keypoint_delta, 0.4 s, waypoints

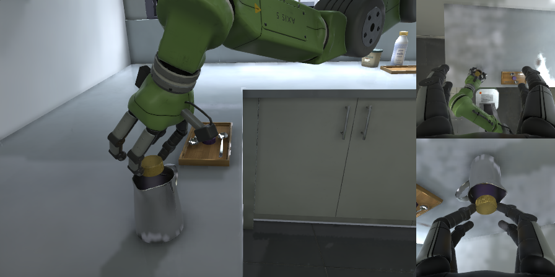R -109 221 426, -40 87 30, -59 1 -81, 33, tips 18 -22 146, 18 27 149, -18 32 147, -18 -32 147. L -141 -164 459, -33 94 9, 11 -5 99, 126, tips 18 74 147, 18 -74 147, -18 -74 147, -18 74 147. Camera 1221, -1 42 91, 100 3 0

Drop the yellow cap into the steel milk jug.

R500500500516500522484500479t500482499i500512500m500500500r500500500 L500500500500500500500500500
